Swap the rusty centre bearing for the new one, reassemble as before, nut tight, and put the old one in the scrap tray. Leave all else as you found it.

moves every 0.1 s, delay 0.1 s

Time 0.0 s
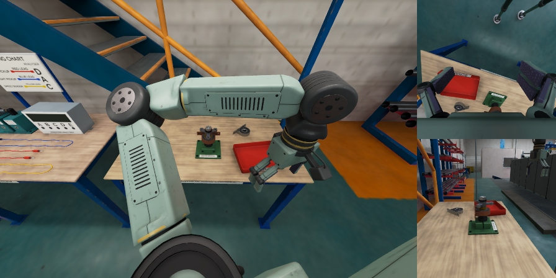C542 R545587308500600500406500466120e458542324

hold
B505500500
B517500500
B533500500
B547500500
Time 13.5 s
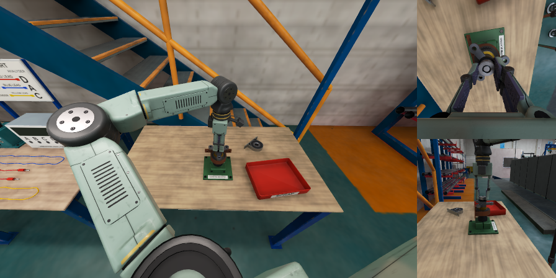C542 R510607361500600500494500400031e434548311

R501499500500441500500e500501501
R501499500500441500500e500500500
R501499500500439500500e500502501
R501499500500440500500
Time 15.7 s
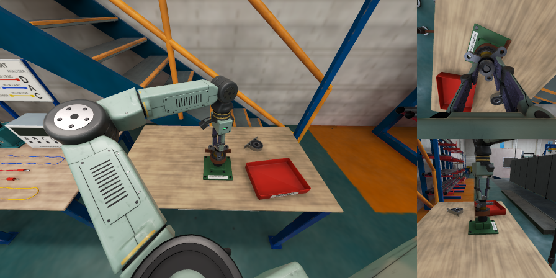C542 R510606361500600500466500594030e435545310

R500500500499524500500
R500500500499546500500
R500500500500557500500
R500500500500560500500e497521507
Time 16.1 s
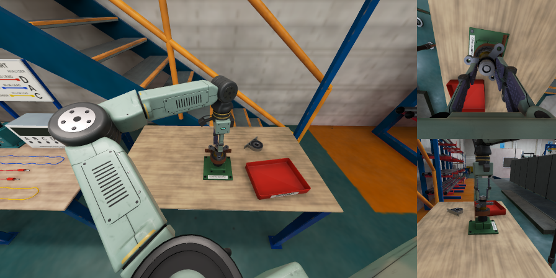C542 R510606361500600500498500600038e435548312

R500500500500560500500
R500501500500559500500
R500500500500560500500
R500500500500559500500
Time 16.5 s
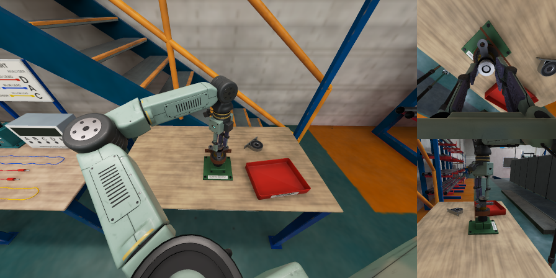C542 R510607361500600500575500566038e434556314

R500500501500560499500
R500500500500559500500e500501500
R500500500500561500500
R500499500500561500500e500500500
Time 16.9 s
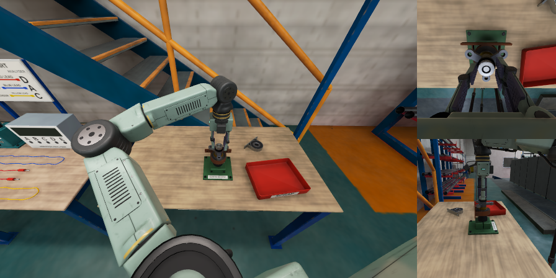C542 R510606361500600500599500488038e434560315

R500500500500559499500e500496499
R500500500500559500500
R500500499500559500500e499506501
R500501500500559500500e500498499
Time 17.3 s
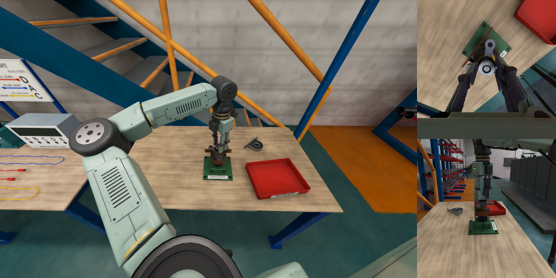C542 R510606361500600500554500416038e434560315

R500500500500559500500
R500499500500559500500e500504501
R500500500500558499500e500497499
R500500501500560500500
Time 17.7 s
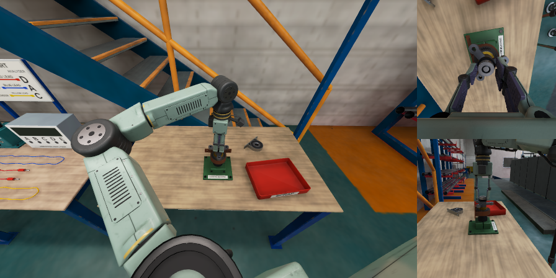C542 R510606361500600500473500404038e434561316

R500500500500559500500e500502501
R501501500500561500500e500496499
R500500500500560500500
R500499500500559500500
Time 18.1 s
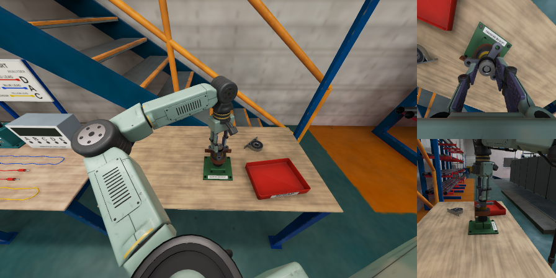C542 R510607361500600500405500469038e434560315

R500500500499559500500e499499499
R500501500500560500500e499496498
R500499500500560500500
R500500500500557500484
